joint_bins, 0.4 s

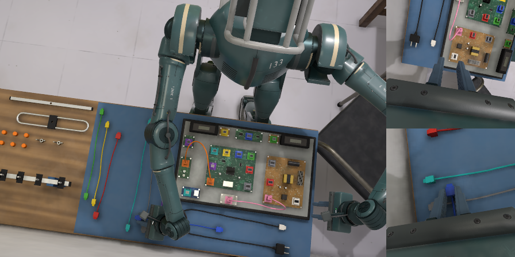R joints 82 5 -119 30 -104 89 -59, 619 -287 17, -3 -65 -76, -100 2 1, 17. L joints 100 56 -92 85 115 -85 120, 508 267 204, 0 -39 -92, -100 -1 0, 26. Torso joints 316. Base. Camera 565 -121 1420, -21 -2 -98, -15 99 1

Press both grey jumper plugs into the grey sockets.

133 135 128 140 129 131 133 0 131 125 131 126 129 122 124 50 128 128 128 128
